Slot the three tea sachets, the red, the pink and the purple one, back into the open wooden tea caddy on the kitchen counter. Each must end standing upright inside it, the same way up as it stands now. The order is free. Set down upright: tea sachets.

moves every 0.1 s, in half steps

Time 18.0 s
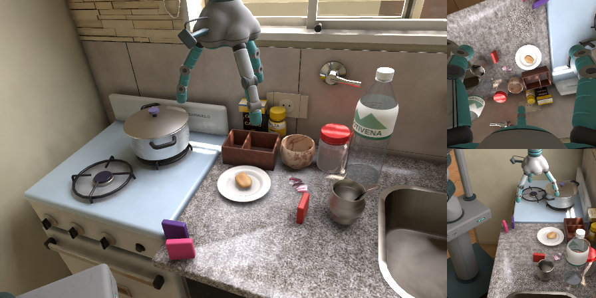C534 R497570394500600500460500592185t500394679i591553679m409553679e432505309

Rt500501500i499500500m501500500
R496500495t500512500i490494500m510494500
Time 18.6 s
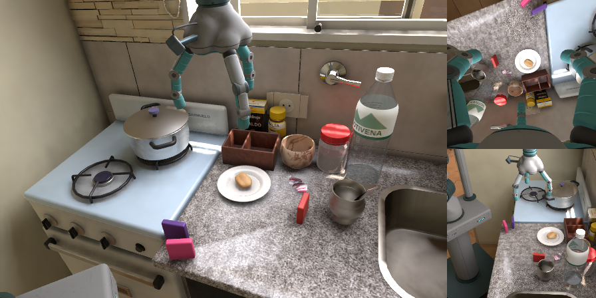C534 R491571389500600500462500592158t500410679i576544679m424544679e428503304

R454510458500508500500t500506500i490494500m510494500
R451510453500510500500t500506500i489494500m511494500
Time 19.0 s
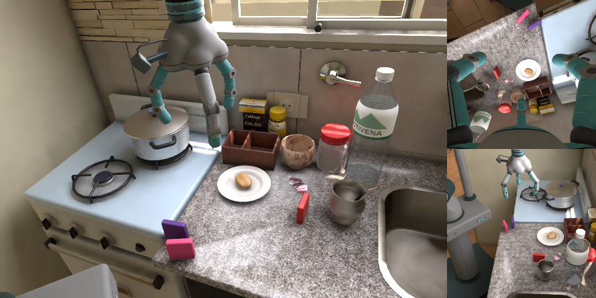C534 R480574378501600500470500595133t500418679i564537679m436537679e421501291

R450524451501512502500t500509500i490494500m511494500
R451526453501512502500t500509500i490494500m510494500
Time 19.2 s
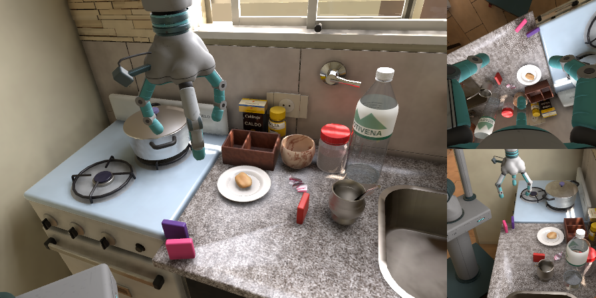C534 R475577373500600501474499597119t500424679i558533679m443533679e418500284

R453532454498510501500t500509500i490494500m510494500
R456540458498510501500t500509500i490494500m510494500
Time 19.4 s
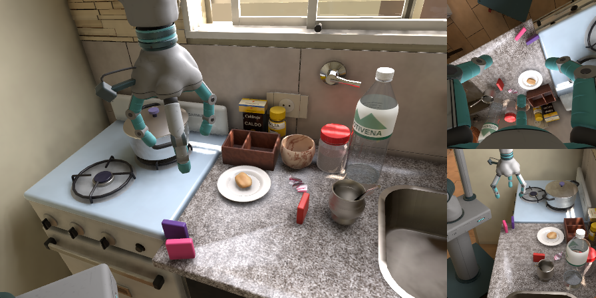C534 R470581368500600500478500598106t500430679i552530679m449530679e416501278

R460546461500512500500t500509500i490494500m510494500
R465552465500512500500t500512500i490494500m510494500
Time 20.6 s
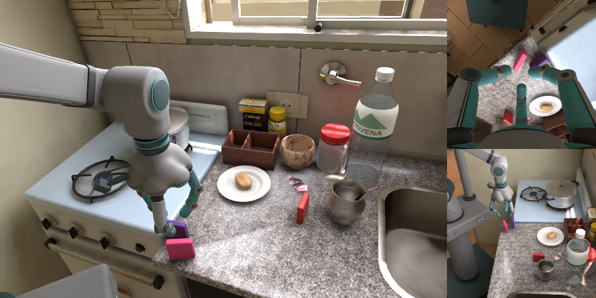C534 R461622360500600499500501600031t500469677i520511676m480511676e415503276

R500534500t500510497i492495496m508495496
R499524498t500500502i507504503m493504503
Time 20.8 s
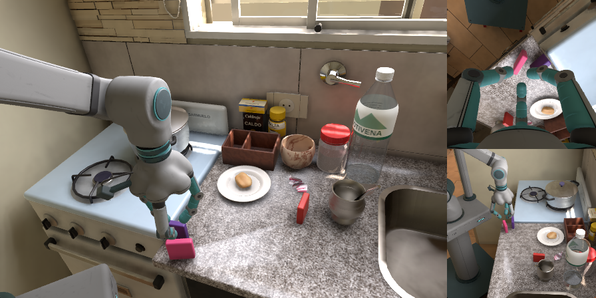C534 R461626360500600500500500600026t500473676i518510675m482510675e416503278

R500514500t500500501i501500501m499500501
R500508500t500497503i507504504m493504504
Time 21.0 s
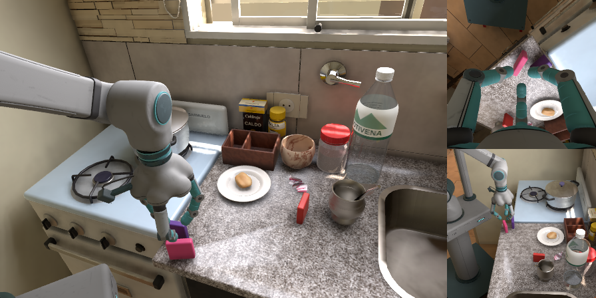C534 R461627360500600500500500600032t500472678i521512677m479512677e416503279

hold
Rt500499501
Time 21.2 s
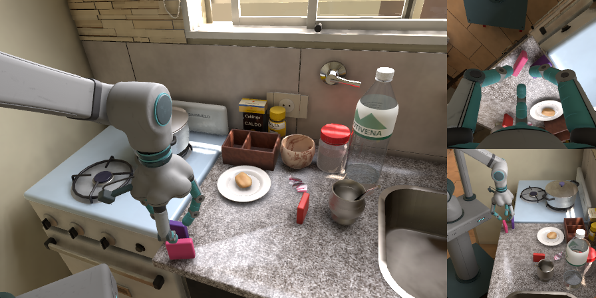C534 R461627360500600500500500600037t500471679i524514679m476514679e416503279

hold
R500500500t500501500
R500510500
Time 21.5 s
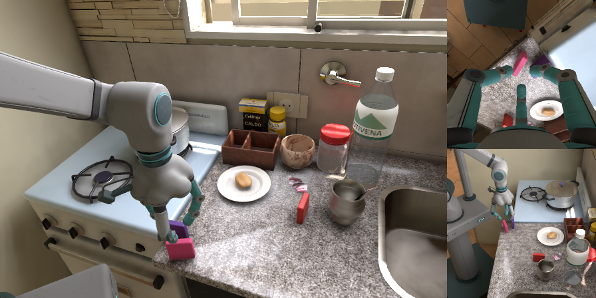C534 R461627360500600500500500600038t500471679i525514679m475514679e416503279

R502528499
R502538499
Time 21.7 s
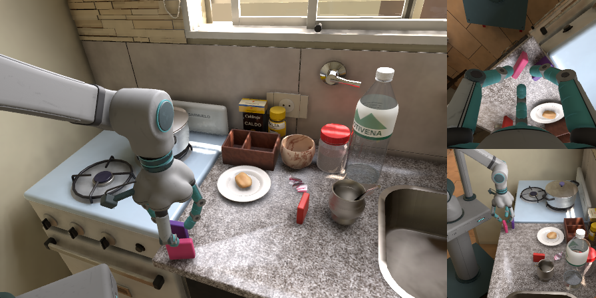C534 R462631360500600500500500600038t500471679i525514679m475514679e417503281

R501542502t500502500i499499500m501499500
R500536500t500506500i495497500m505497500
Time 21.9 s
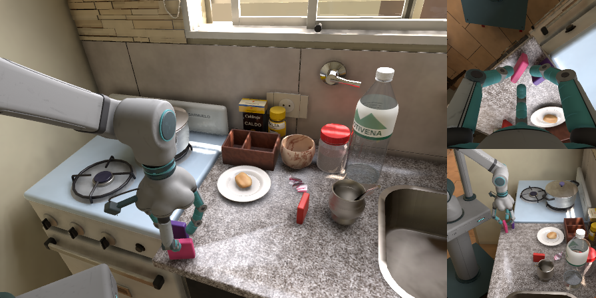C534 R461636360500600499500501600036t500473679i525514679m475514679e418503284

R499526498
R500514500t500506500i495497500m505497500
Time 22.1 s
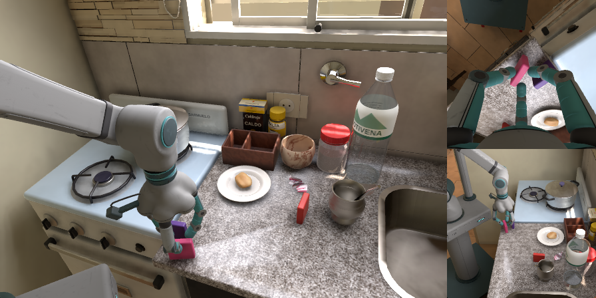C534 R462638360500600500500500600028t500477679i521512679m479512679e419504285

Rt500506500i495497500m505497500
Rt500501500i495497500m505497500
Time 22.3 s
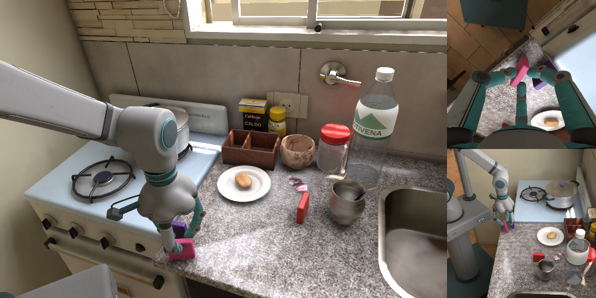C534 R462638360500600500500500600024t500479680i519511680m481511680e419504286

Rt500500499i494497499m500500499
Ri494496499
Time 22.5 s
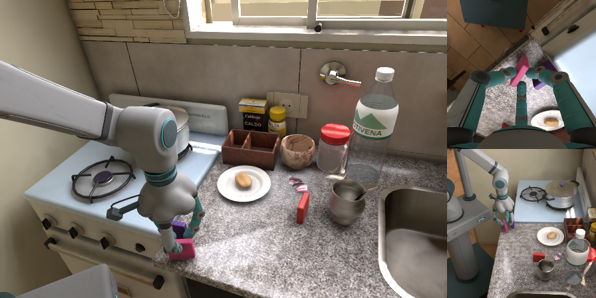C534 R462638360500600500500500600022t500478680i516510680m482511679e419504286

Ri494496499
Rt500505498i497497498m505497498
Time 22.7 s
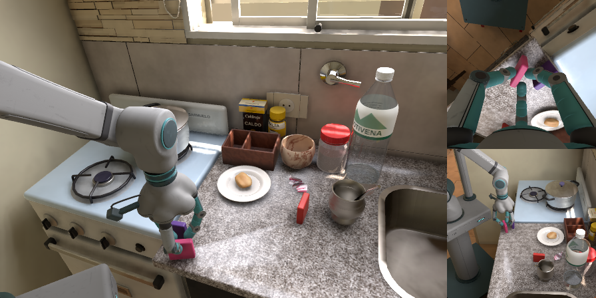C534 R462639360500600500500500600021t500477679i514509680m481511678e419504286

R500488500t500506498m506496498
R500472500
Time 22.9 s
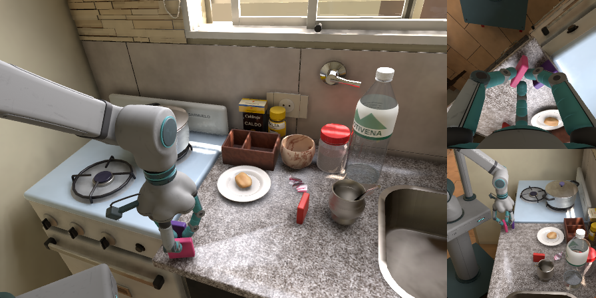C534 R461637360500600500500500600018t500479679i514509679m484510678e418504285

R501448502500496500500m502497499
R501426504500492500500t500504498i498497498
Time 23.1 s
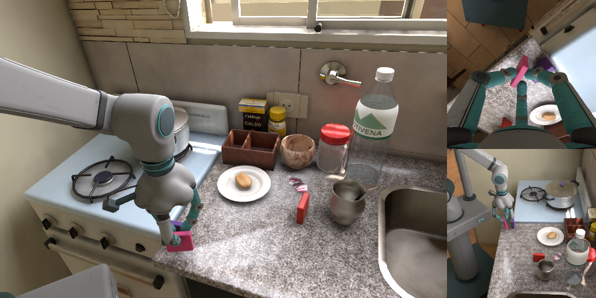C534 R462630360500600500498500600018t500479679i514509679m484510678e417503282

R507414515500484500500
R513412532500474500500
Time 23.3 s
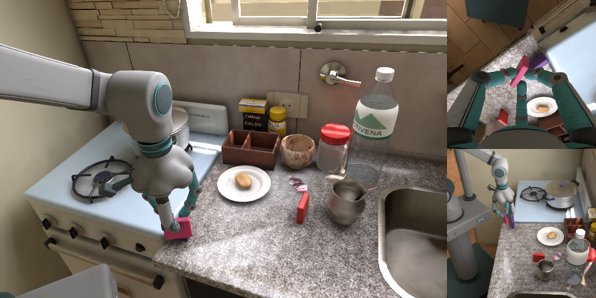C534 R463621362500600501491499600017t500479679i514509678m484510678e416503278

R520426552498468501500
R526450571498464501500i500497499
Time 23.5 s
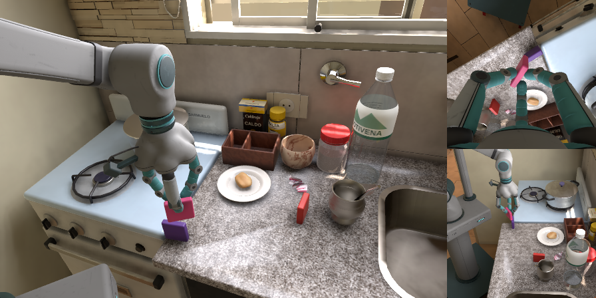C534 R465613369500600500478500597017t500479679i514509678m484510678e417502280

R530474585498464501500
R532492590500466500500
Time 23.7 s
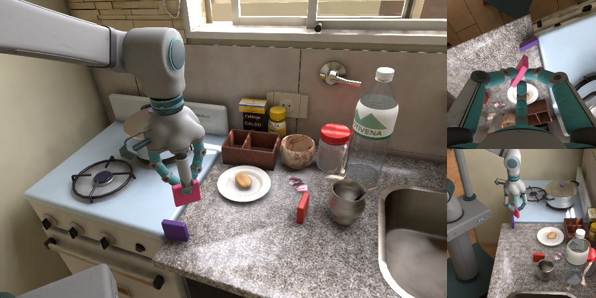C534 R468611379500600499464501593018t500479679i514509678m484510678e420502289

R533502592502464499500
R535504592502464499500
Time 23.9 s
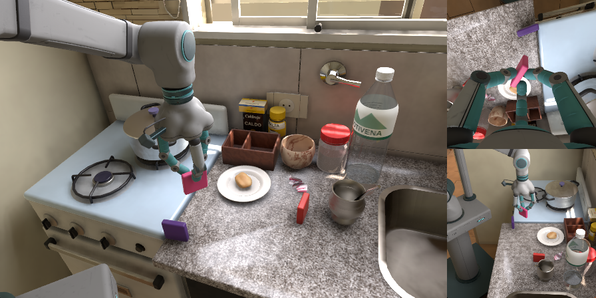C534 R472611389500600499452500588018t500479679i514509678m484510678e423503298

R535504592502466499500
R535504594502466499500
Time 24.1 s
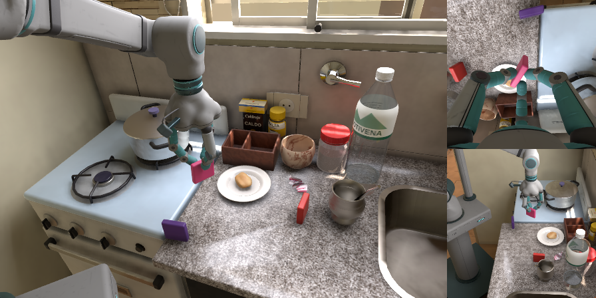C534 R476612399500600499441500580018t500479679i514509678m484510678e426506308

R534504594502464499500
R533504592502464499500
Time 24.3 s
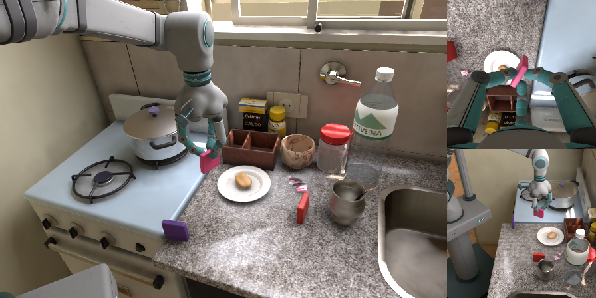C534 R480612409500600499430500571018t500479679i514509678m484510678e430509318

R533504592502464499500
R535504592502466499500
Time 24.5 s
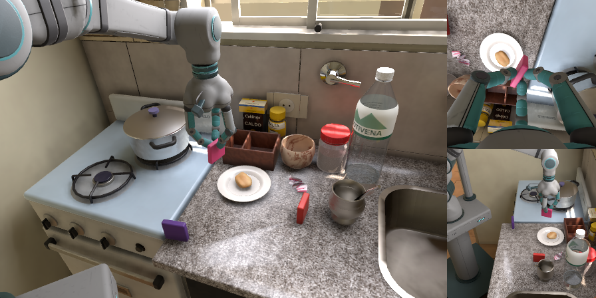C534 R483613420500600499421500561018t500479679i514509678m484510678e433514327

R535504592502466499500
R535502592502466499500
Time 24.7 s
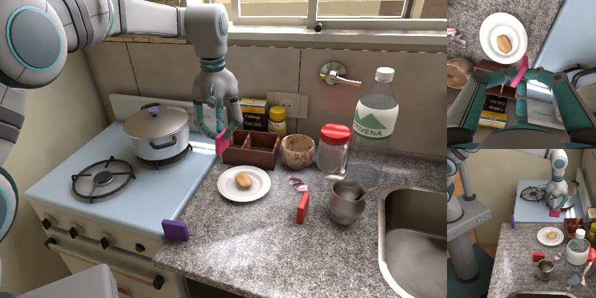C534 R487613430500600499413500550018t500479679i514509678m484510678e436520336

R531504587502468499500
R528504577502474499500
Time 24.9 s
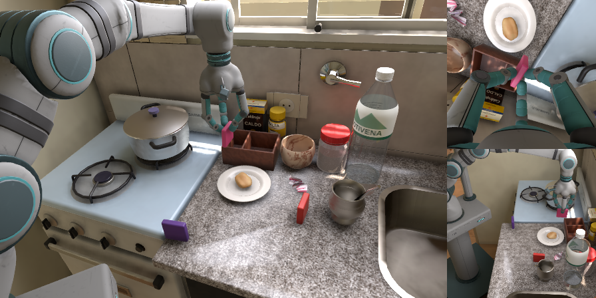C534 R491613439500600499408500539018t500479679i514509678m484510678e439528344

R525502570502480499500
R523502562502488499500
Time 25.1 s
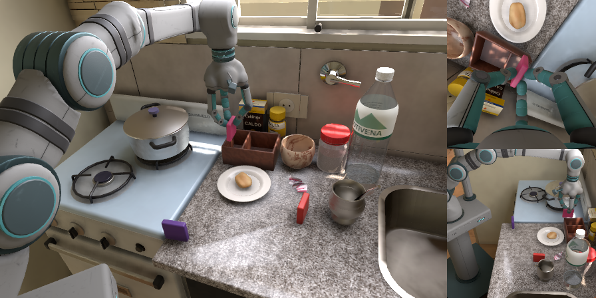C534 R493614447500600499406500533018t500479679i514509678m484510678e442536351

R519502551
R514502535
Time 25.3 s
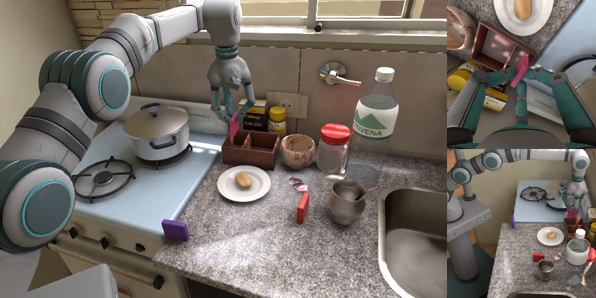C534 R495614452500600499405500532018t500479679i514509678m484510678e444545357

R509500520503500501500
R503500509
